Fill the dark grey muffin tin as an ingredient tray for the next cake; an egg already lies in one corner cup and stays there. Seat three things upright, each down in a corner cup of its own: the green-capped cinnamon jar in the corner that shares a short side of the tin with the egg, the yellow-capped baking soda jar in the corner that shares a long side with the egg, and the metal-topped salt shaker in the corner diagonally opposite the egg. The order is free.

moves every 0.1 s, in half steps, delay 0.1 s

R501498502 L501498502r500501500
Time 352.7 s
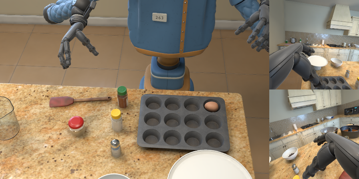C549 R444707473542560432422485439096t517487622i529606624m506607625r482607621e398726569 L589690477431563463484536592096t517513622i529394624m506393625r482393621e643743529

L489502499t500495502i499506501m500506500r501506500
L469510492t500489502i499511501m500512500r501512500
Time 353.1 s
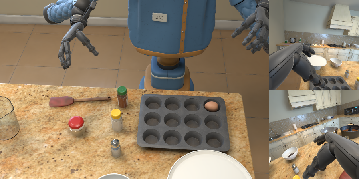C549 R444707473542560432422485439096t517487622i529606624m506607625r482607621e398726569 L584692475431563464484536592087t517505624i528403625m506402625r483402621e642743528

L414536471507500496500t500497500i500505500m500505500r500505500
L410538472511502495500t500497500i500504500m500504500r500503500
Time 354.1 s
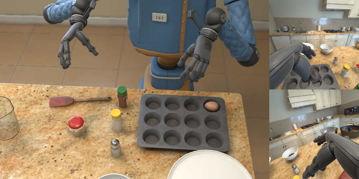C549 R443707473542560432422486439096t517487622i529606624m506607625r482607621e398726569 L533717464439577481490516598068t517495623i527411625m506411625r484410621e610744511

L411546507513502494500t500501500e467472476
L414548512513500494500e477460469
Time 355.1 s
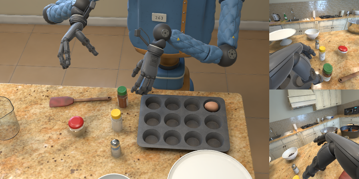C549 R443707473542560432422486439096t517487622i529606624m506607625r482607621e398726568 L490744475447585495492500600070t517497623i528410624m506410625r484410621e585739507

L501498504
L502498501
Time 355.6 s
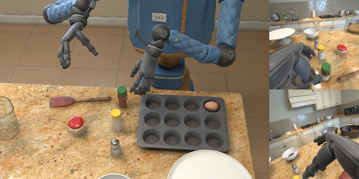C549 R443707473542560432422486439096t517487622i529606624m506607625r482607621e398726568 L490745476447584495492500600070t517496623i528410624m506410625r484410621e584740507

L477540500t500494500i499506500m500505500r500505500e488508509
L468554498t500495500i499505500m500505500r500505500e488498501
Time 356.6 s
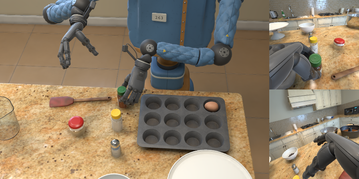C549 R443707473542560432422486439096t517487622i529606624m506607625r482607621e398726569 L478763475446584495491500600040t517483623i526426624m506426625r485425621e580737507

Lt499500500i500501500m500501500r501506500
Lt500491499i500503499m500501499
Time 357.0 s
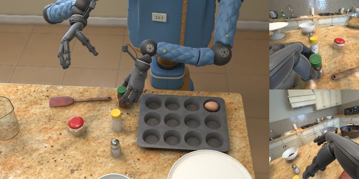C549 R443707473542560432422486439096t517487622i529606624m506607625r482607621e398726569 L479763475446584495491500600039t517483623i526428625m506428625r485431621e580737507

Lt502482496i499510498
Lt502482496i499513497m500509498r500502500
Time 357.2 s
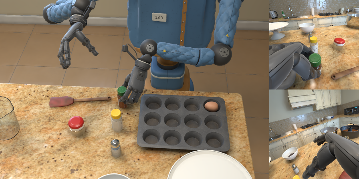C549 R443707473542560432422486439096t517487622i529606624m506607625r482607621e398726569 L479763475447584495491500600036t517479623i526427625m506427625r486432621e580737507

hold
hold
Lm500508498
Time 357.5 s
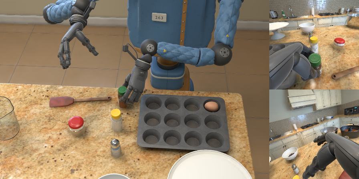C549 R443707473542560432422486439096t517487622i529606624m506607625r482607621e398726569 L479763475447584495491500600035t517480623i526428624m506427625r486434621e580737507

L502492501
L504474501e500478485
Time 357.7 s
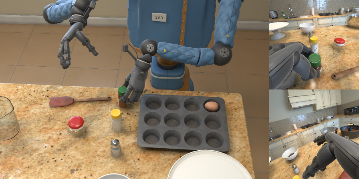C549 R443707473542560432422486439096t517487622i529606624m506607625r482607621e398726569 L479763475447584495491500600035t517480623i526428624m506427625r486434621e580737507

L508454498e505460474
L527444487e520460474
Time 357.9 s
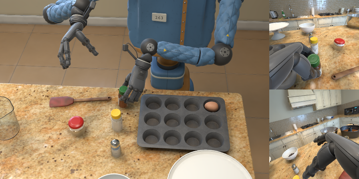C549 R443707473542560432422486439096t517487622i529606624m506607625r482607621e398726569 L479760475446584495491500600035t517480623i526429624m506427625r486434621e580735505

L550444477500498500500e538470478
L571456465500492500500e553482482
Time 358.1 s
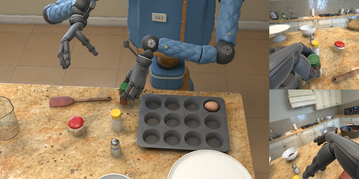C549 R443707473542560432422486439096t517487622i529606624m506607625r482607621e398726569 L481755473447584495491500600035t517480623i526429624m506427625r486434621e582731502

L584474457500488500500e561490488
L589486454500486500500e565494495
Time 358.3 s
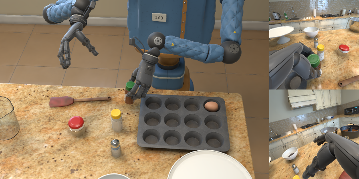C549 R443707473542560432422486439096t517487622i529606624m506607625r482607621e398726568 L489750469447584494488500599035t517480623i526429624m506427625r486434621e588729500

L587492454500484500500e561502503
L587498454502482499500e556510508
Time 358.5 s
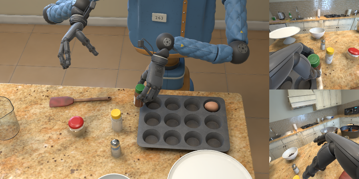C549 R444707472542560432422486439096t517487622i529606624m506607625r482607621e398726569 L499748464447584491483500599035t517480623i526429624m506427625r486434621e596728500

L589498454501482498500
L589498454499482498500
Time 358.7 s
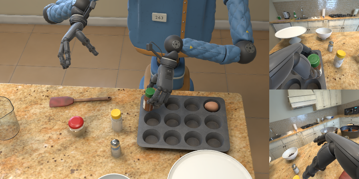C549 R443707473542560432422486439096t517487622i529606624m506607625r482607621e398726569 L508748458448585488476499597035t517480623i526429624m506427625r486434621e602729501

L589496454500482500500
L589496454500482500500e553492507
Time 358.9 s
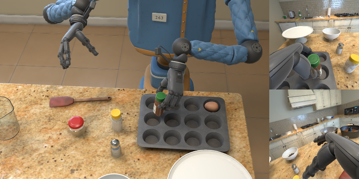C549 R443707473542560432422486439096t517487622i529606624m506607625r482607621e398726569 L518749453450585484470500595035t517480623i526429624m506427625r486434621e609729502

L587498454499482498500t503481496i499510498e550488508
L587498454499482498500e546490511
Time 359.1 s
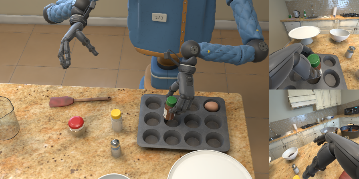C549 R443707473542560432422486439096t517487622i529606624m506607625r482607621e398726569 L528749447451585481463499593035t517480623i526429624m506427625r486434621e615729503

L589496454499482498500e544490511
L589498454499482498500e542490512
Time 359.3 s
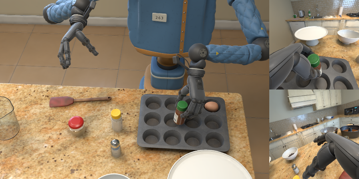C549 R443707472542560432422486439096t517487622i529606624m506607625r482607621e398726569 L537749442453585478457500590035t517480623i526429624m506427625r486434621e620728504

L587496454500484500500
L585498455500488500500
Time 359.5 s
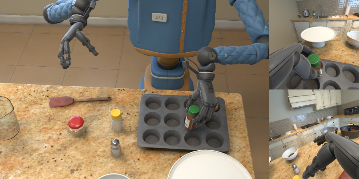C549 R444707473542560432422486439096t517487622i529606624m506607625r482607621e398726569 L547749436455586475451500587035t517479623i526429624m506427625r486434621e625726505

L581502456500490500500
L567506466
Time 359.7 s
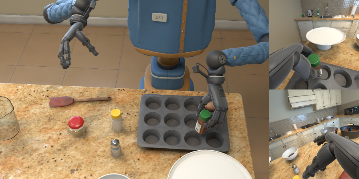C549 R444707473542560432422486439096t517487622i529606624m506607625r482607621e398726569 L557749431456586473447500585035t517479623i526429624m506427625r486434621e630726507

L548508477
L524504489
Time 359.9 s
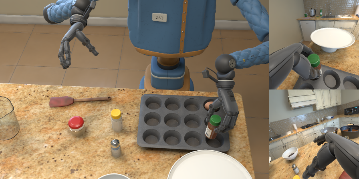C549 R444707472542560432422486439096t517487622i529606624m506607625r482607621e398726569 L565750426457586472445499583035t517479623i526429624m506427625r486434621e633725508

hold
hold
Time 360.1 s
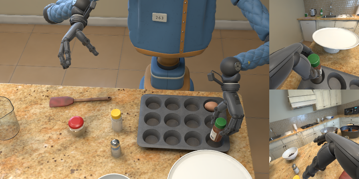C549 R444707473542560432422486439096t517487622i529606624m506607625r482607621e398726569 L568751425457586472445499583035t517479623i526429624m506427625r486434621e634725509

hold
hold
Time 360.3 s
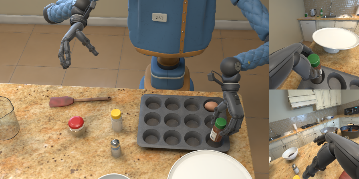C549 R444707473542560432422486439096t517487622i529606624m506607625r482607621e398726569 L568751425457586472445500583035t517479623i526429624m506427625r486434621e634725509

hold
L499496502
hold
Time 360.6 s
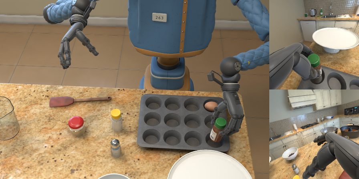C549 R444707473542560432422486439096t517487622i529606624m506607625r482607621e398726569 L567751425457586472445500583035t517479623i526429624m506427625r486434621e634725509

hold
hold
L499514504501500496500e495498495
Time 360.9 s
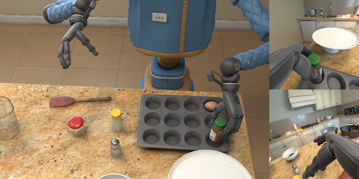C549 R444707473542560432422486439096t517487622i529606624m506607625r482607621e398726569 L567751425457586472445500583035t517479623i526429624m506427625r486434621e634725509

L497534505502500491500
L499536502502500493500
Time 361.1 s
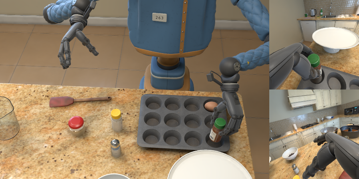C549 R444707473542560432422486439096t517487622i529606624m506607625r482607621e398726569 L567752425458586472445500583035t517479623i526429624m506427625r486434621e634725509

L501532502501500496500
L501522502
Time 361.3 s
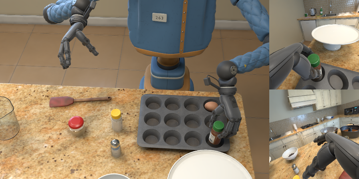C549 R444707472542560432422486439096t517487622i529606624m506607625r482607621e398726569 L567757425461588473445501583035t517479623i526429624m506427625r486434621e633726509

L501516504
hold
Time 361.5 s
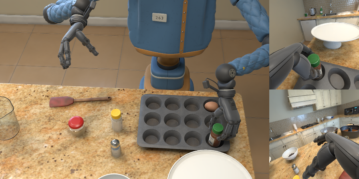C549 R444707472542560432422486439096t517487622i529606624m506607625r482607621e398726569 L567760425462588473445502583035t517479623i526429624m506427625r486434621e632728509

hold
L502498501
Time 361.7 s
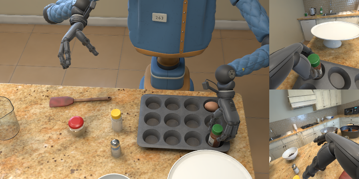C549 R444707473542560432422486439096t517487622i529606624m506607625r482607621e398726569 L567761425461588473445502583035t517479623i526429624m506427625r486434621e632728509

hold
hold
hold
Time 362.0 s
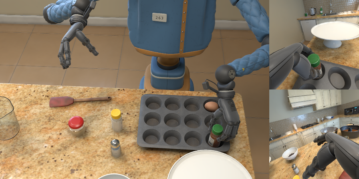C549 R444707473542560432422486439096t517487622i529606624m506607625r482607621e398726569 L567761425462588473445502583035t517480623i526429624m506427625r486434621e632728509

L502498501
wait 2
R513516493502500501500t500505501i499495501m500494500r500495500 L502500501t501491499i500505499m500504499
R525538483509502502500t500511502i499489501m500489500r501489500 Lt499500500i500501500m500501500
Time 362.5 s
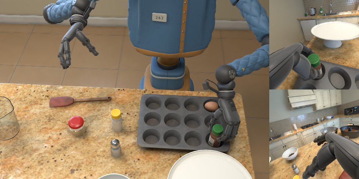C549 R444707472542560432422486439096t517487622i529606624m506607625r482607621e398726569 L567761425462588473445502583035t517480623i526429624m506427625r486434621e632728509

R536556472520504505500i499489501m500488500r501488500 Lt500501500i500499500m500499500r500499500
R544566464529506509500t500507500i499490500m500489500r501489500 Lt500501500i500498500m500498500r500498500
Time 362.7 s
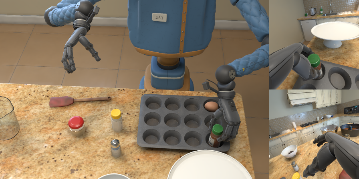C549 R447713470541564435421488439087t517495624i528597625m506599625r483599621e400728565 L567761425462588473445502583037t517481624i526428625m506427625r486434621e632728509

R549570460534506512500t500504500i500495500m500495500r500495500e555530405 Lt500501500i500498500m500497500r500497500
R552572461534504512500t500504500i500496500m500496500r500496500e555514411 Lt500502500i500497500m500497500r500496500
